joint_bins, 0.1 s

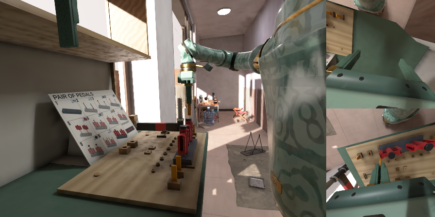R joints 130 81 -107 129 141 -119 90, 370 -355 1007, 1 0 -100, 4 100 0, 4. L joints 136 51 -99 101 163 -131 99, 460 268 1141, 0 0 -100, 0 100 0, 110. Torso joints 269. Base. Camera 299 397 1078, 24 -96 -13, -97 -24 -5

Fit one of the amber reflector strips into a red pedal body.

133 115 120 131 124 141 134 0 128 128 128 128 128 128 128 255 128 128 128 128
